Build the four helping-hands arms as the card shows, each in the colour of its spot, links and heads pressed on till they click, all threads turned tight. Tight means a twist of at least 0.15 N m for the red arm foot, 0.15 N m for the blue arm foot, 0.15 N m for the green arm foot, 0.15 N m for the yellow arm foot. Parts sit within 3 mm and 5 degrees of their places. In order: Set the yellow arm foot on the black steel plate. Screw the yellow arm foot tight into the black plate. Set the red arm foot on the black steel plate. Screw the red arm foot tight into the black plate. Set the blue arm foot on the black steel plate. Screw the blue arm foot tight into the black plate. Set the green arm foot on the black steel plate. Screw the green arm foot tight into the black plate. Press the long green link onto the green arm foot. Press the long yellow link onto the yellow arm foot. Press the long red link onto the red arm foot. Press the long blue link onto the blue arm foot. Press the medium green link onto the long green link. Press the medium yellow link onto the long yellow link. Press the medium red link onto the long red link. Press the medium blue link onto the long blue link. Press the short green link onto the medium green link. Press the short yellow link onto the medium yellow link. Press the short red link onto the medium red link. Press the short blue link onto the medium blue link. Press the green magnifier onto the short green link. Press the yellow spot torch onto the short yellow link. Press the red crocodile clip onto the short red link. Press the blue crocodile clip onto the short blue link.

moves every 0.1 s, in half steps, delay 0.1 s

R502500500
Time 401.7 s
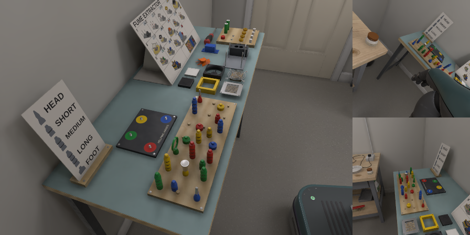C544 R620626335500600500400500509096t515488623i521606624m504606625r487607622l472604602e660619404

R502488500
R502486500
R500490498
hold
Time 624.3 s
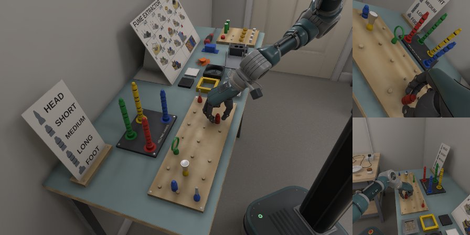C544 R528659408500600500400500496022t515528624i524565626m507566625r490540566l478539560e617599461

Rt500503500i500496500m500498500
Rt500505500i500494500m500496500
Ri500494500m500496500
Rt500504500i500494500m500496500
Rt500499500i500498499m500496500
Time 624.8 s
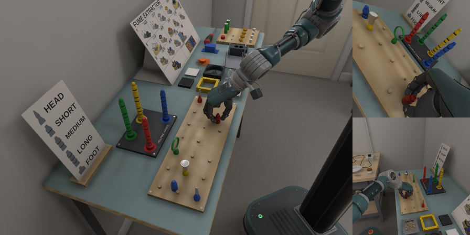C544 R528658408500600500400500496014t515532624i524560626m507562625r490540566l478539560e617599461

Rm500495500
Rt501505499i499496499m500499500
Rt502513497i499493499m499498499r500501498l501501498
Rt502517495i498492498m499497497r500500497
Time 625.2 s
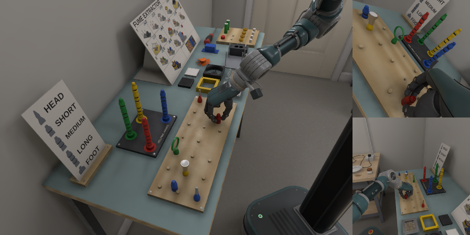C544 R528658408500600500400500496013t515531625i524558625m507560626r490540566l478539560e617599461

Rm499495497l501501497
Ri498491497m500494498r500500497
Rm500494498r500500497l501500498
Ri498490497r500500497l500500498
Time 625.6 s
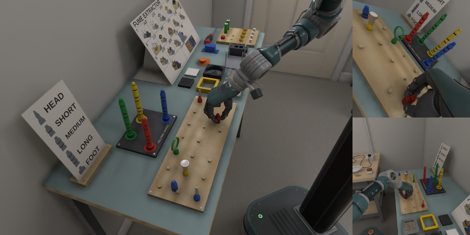C544 R528658408500600500400500496010t514533624i524558626m506560625r490540563l479540556e617599461

R500496498t502515495m500494497r500500497l500500498
R493470493l500500498
R479440487i498490496m500493497r500501497l500501498
R449428475t503516495l500501498
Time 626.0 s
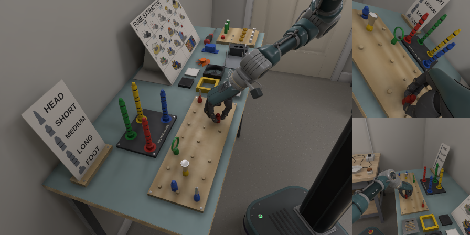C544 R527655407500600500400500496010t514533624i524557626m506560625r490540559l479540554e615599462

R424436466500502500500r500501498l500501498
R407444458t503517495r500501498
R403448455l500501499e381532467
R403448455t503518494i497490496r500501499
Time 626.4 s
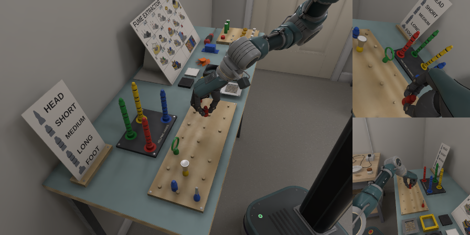C544 R509641399500600500400500496010t514533624i524557626m507560625r490541556l478542551e594607456

R403448457m499492497r500502499
R405448456t504518494i498489496
R405446456
R407448456t504519494
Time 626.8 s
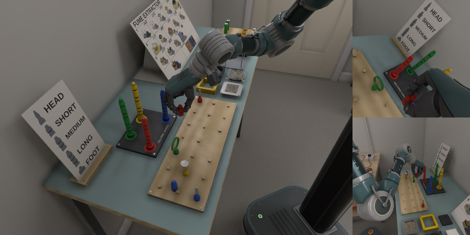C544 R492632392500600500400500496010t514533624i524557626m506559625r490543556l478542551e571609445

R407450458
R416464463
R433480469
R462494481
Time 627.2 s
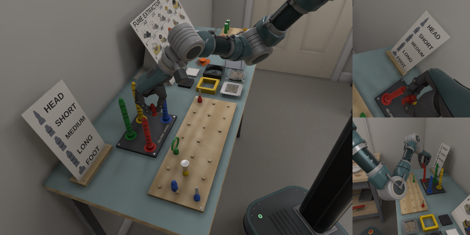C544 R473623383501600500400501496010t514533624i525557626m506560625r490543556l478542551e554607434

hold
R502498498
Ri496488495
hold
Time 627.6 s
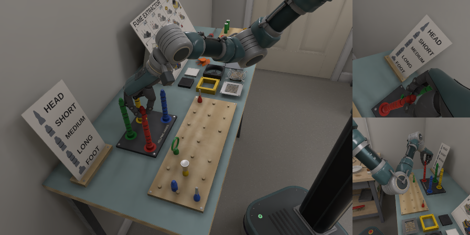C544 R470623382500600500400500496010t514533624i525557626m506560625r490543556l478542551e553607433

hold
hold
R504498501
hold
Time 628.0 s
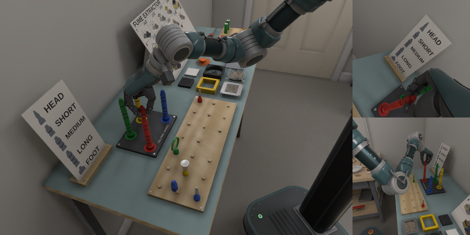C544 R470623382500600500400500496010t514533624i523557626m506559625r490543556l478542551e553607433

hold
hold
R502504496t504522492i498486495m500491496
R501510494t506530487i497482492m500487493
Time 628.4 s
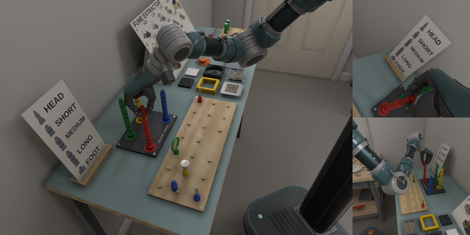C544 R470623382500600500400500496010t514533624i524557626m506559625r490543556l478542551e553607433

R503514494t506531486m499486493
R502516498t506532486i494482492m499485493
R504520501
R504524501
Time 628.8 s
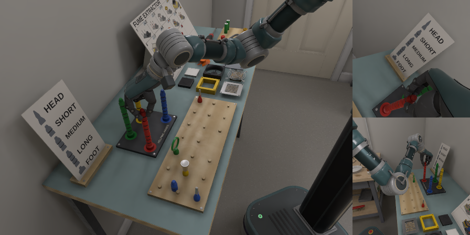C544 R469627381500600500400500496010t513533624i519557626m505559625r490543556l478542551e554607433

R504528501
R506538503
R506538503t505534485i503482493
R506534503
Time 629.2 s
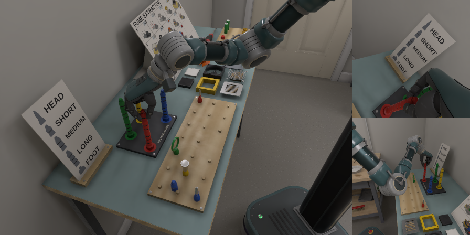C544 R469627381498600499400498496010t514533624i518556625m506559625r490543556l478542551e555608433

R506514503
R506494501
R504492501
hold
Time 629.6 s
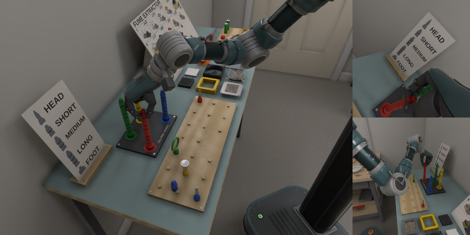C544 R469627381500600500400500496009t515533624i522556626m507559625r490543556l478542551e554608433

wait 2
R504496499t503525490i499486494m499488494
R504500499t501509497i500495498m500496498
Rt500499500i499501500m500501500
R504494499t499499500i498502500m500501500
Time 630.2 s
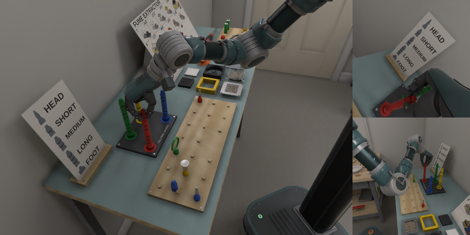C544 R470627381500600500400500496010t516533624i524557626m507561626r490543556l478542551e554608433

R502468498t499498500i499501500m500501500
R505442493t500498500i499501500m500501500
R520448468t500495500i499506499m500504499r500499501l500499501e476492485
R536478440t500496500i500507500m500504500r500499502l500500503e488504470
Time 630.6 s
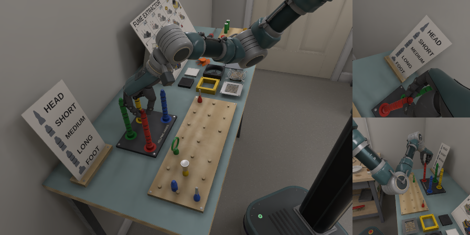C544 R470619381500600500400500496015t515531625i522559626m507563626r490543556l478542551e551606431

R544518421t500498500i501505500m500502500r500498506l500499504e507516459
R545544415i502502500r500499504l501498506e520524454
R547560415r500497504e528526455
R547562417r500498503l500500502e528524455
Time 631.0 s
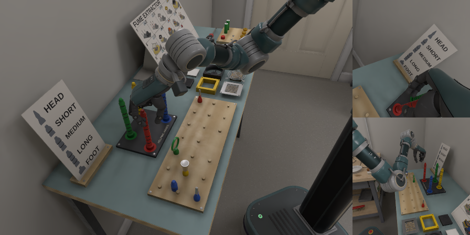C544 R479624365500600500400500496023t515528625i523565626m507566626r490541561l478540557e554610423

R547560417r500499503l500500502e528522453
R547560419r500500502e526520453
R542552425r500500502
R536544438r500501501l501499501
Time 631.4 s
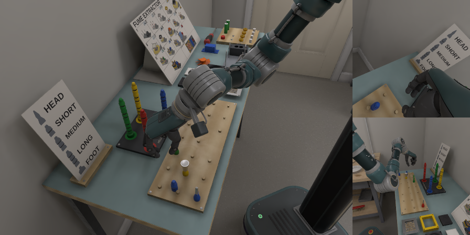C544 R487636349500600501400500496023t515528625i524566626m507566626r490539564l478540559e560615413

R523526463r500501501
Rr500501501
hold
hold
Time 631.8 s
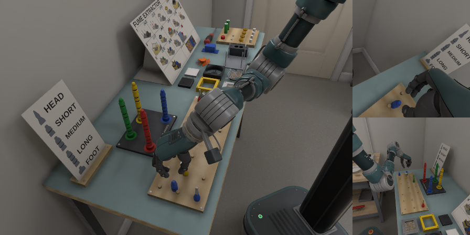C544 R491641342500600500400500496023t515528625i524566626m507566626r490540566l479539560e561615410

hold
R500524500
R498550500
R500568500
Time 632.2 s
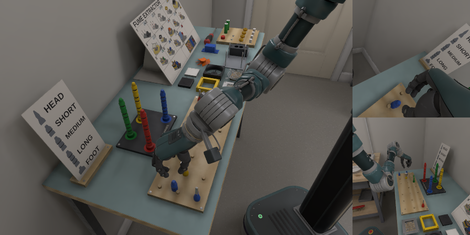C544 R491644342500600500400500496023t515528625i524566626m507566626r490540566l479539560e563616411

R502566500
R504556501
R502540498
R502520498
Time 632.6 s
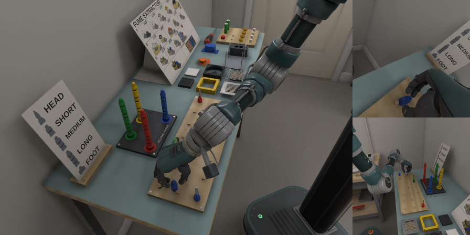C544 R491656343500600500400500496023t515528625i524566626m507566626r490540566l479539560e565617411

hold
hold
Rt500503500i500496500m499496500
Rt500506500i500494500m499494500
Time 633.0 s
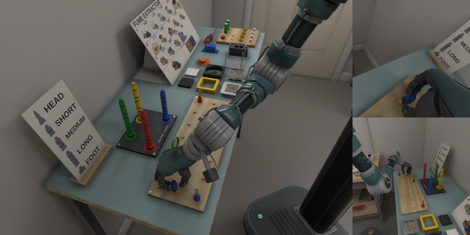C544 R491658342500600500400500496021t515528625i524565626m507565626r490540566l479539560e566617411

Ri500494500m500494500
Rt500505500i500494500m500494500
Rt500500499i500499499m500494499
Rt500506498i499497498m500497498
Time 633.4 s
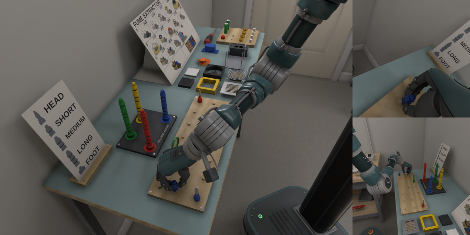C544 R491658342500600500400500496013t515531625i524560626m506558626r490540566l479539560e566617411

Rt501514496i499494498m500496497r500500498l500500498
Rt501517495m500496497r500500497l501500497
Rt501515496
Rt501513496i499492497m499494497r500500497l501500497
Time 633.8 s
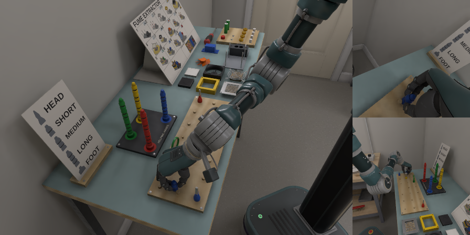C544 R491658342500600500400500496011t515534624i524560626m507559625r490540563l479539557e566617411

Ri498492497r500500497
Rl500500497
Rr500500497
R502494498
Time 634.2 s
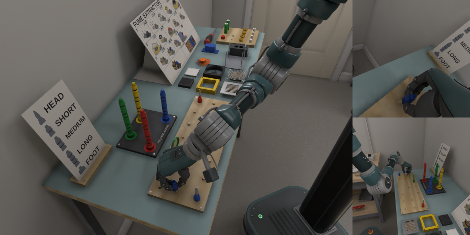C544 R491658342500600500400500496011t515534624i524560626m506559625r491540560l479539554e566617411

R502468498r499501497l500501498
R500436498e482492502
R500408500e472488498
R501396506t502514495i499491497r500501499l500501499e470488498
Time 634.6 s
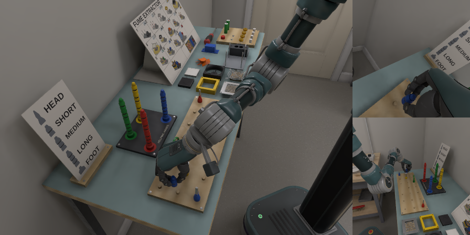C544 R490647342500600500400500496011t515534624i524560626m506559625r490541557l479540552e563616411

R500402530t502515495m500493497e476490513
R497420558t502517494i498490496r500501499l500501499e481490536
R493448588t502518494i498489496m500492497r500501499l500501499e494490560
R491472602r500502499e504490577
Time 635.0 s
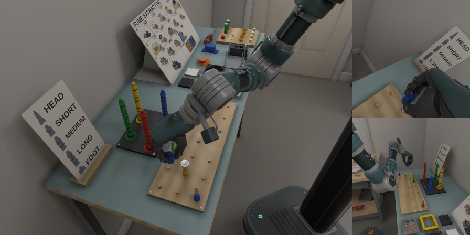C544 R489631353500600500400500496010t515534624i524560625m506558625r490542556l478541551e559614418

R490484610
R490486610
R490484608
R490484608
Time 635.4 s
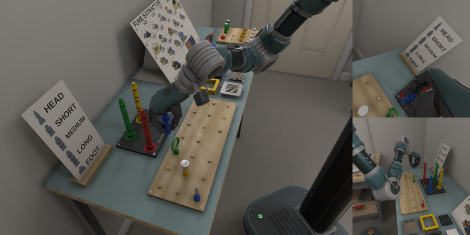C544 R487628376500600500400500496010t515534624i524560625m506558625r490543556l478542551e563611435

R490484610
R488484609
R488484609
R491484606
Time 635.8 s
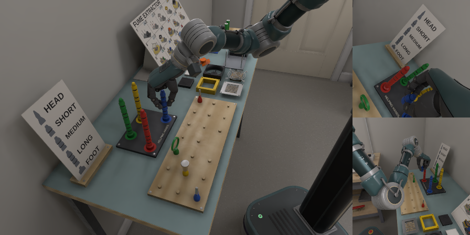C544 R484625398500600500400500496010t515534624i524560625m506558625r490543556l478542551e568605451

R492486596
R494488580
R496492546
R500496516
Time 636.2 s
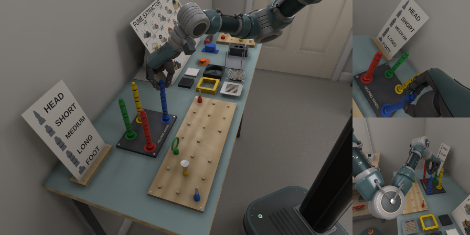C544 R482623415500600500400500496010t515534624i524560625m506558625r490543556l478542551e572600460

hold
hold
R502506500t503526489i497485494m500489494
R502512502t504530486i496483493m500487493
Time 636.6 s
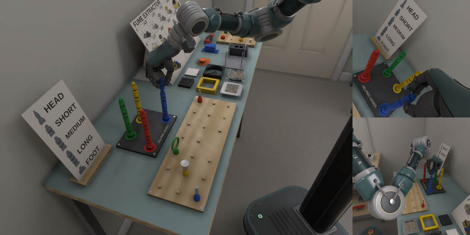C544 R482623415500600500400500496010t515534624i525560625m506558625r490543556l478542551e572600460

R504518501t504531486i496482493m499486493
R504518499t503523491i497486495m499489495
R504520499t503521492m499490496
R502522498
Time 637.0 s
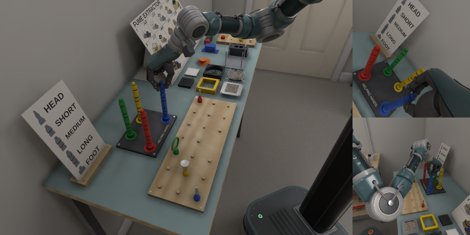C544 R482627415500600500400500496009t515535624i525559625m506558625r490543556l478542551e574601460

R504528499t503523491m500490495
R504538499t504526489i496484494m500488495
R504538499t504529487m499486493
R504532499t504531486
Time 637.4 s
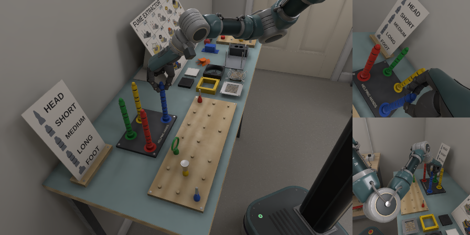C544 R482628415497600500400497496009t515535624i525559625m506558625r490543556l478542551e575601459

R504512499
R504492499
R502490498
hold
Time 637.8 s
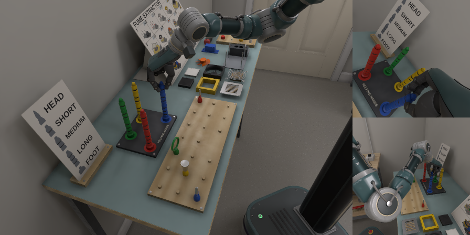C544 R482627415500600500400500496008t514535624i524560626m505558625r490543556l478542551e574601460

R504492497
hold
Rt503523491i497487495m500489495
R502496498t501508498i499495499m500496499
R502500498t500499500i500501500m500501500
R502502498t500499500m500502500
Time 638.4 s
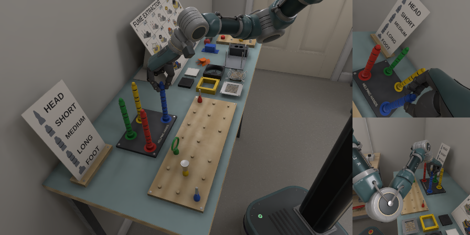C544 R482627415500600500400500496010t514534624i524560626m505558626r490543556l478542551e574601460

R502498498t500499499i500502499m500502499
R502472498t500499500i500502500m500502500
R505446493500498500500t500498500i500503500m500503500
R510448469500490500500t501493500i500507500m500508500r500498504l500499503
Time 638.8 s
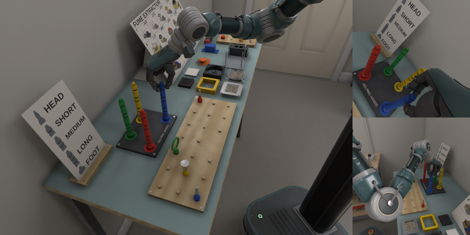C544 R482624415500600500400500496015t514532624i525563626m505561625r490543556l478542551e572600460

R518476440500478500500t501491500i499508500m501510500
R520514420500472498500t501492500r500498507l501498506
R523544414500470498500m501504500l500499503
R523560414500470500500m501501500l500500503
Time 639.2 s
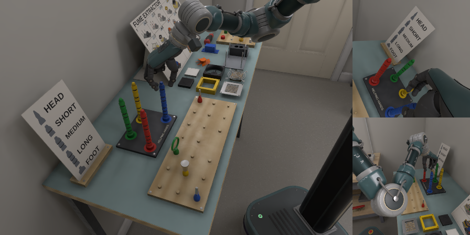C544 R485621403500600500402500481032t515523624i524571626m506571625r490541562l478540556e569601457

R523562414500470500500r500500502l500500502
R523558414500470500500r500500502
R523558416500470500500r500500502
R522552424498472500500l501500501
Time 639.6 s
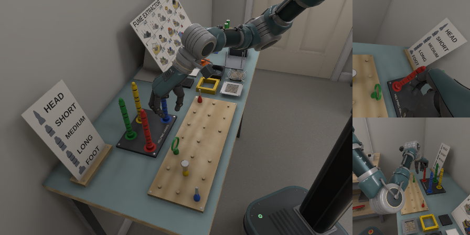C544 R489634386500600501408501461034t515522624i524571626m506571625r490541565l478540558e569606451

R518544438498478500500
R511524463498486502500
R506508487500494502500l500499501
R502500498
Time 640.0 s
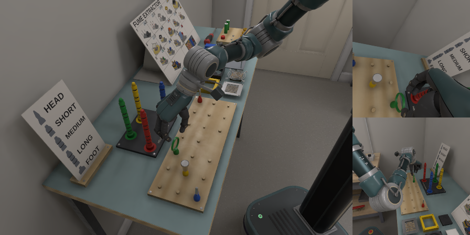C544 R491641375500600500414500448034t515522624i524571626m506571625r490541566l479540559e568608447

hold
R502504498
R502524500
R504550502
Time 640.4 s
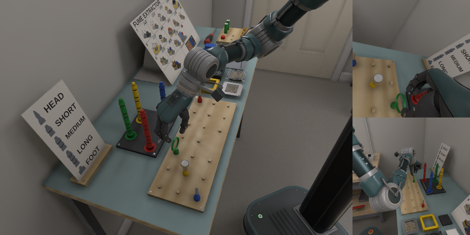C544 R491642375500600500414500448034t515522624i524571626m506571625r490541566l479539560e569608447

R504566502
R502570500
R502560498
R504544499
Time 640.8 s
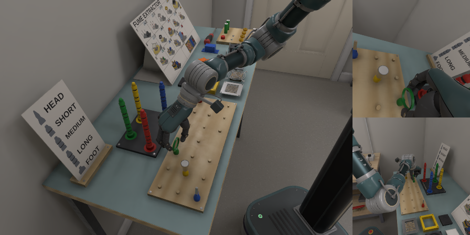C544 R491655375500600500414500448034t515522624i524571626m506571625r490541566l479539560e572610445

R502520498
R502506500
hold
Rt500502501i500496500m500497500
